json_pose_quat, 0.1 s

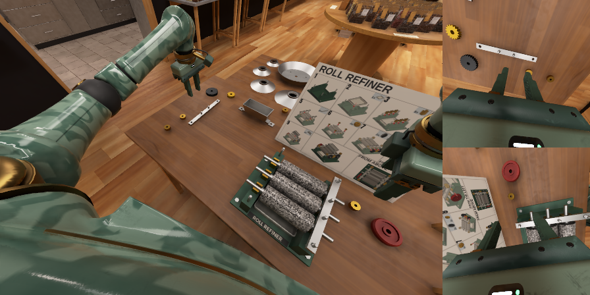R 404 -242 1026, 5 -23 -97, -96 25 -10, 68. L 590 341 969, 9 -1 -100, -96 26 -9, 34. Base. Camera 150 29 1319, 53 23 -82, 40 -92 0
{"right": {"position": [0.404, -0.242, 1.026], "rotation": [0.051, 0.604, -0.788, 0.105], "gripper": 0.068}, "left": {"position": [0.590, 0.341, 0.969], "rotation": [0.033, -0.609, 0.792, -0.029], "gripper": 0.034}, "base": [0.000, 0.000, 0.000]}

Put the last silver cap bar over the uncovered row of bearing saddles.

{"right": {"position": [0.433, -0.273, 1.054], "rotation": [0.001, 0.604, -0.790, 0.108]}, "left": {"position": [0.617, 0.333, 0.933], "rotation": [0.016, -0.611, 0.791, -0.013]}}
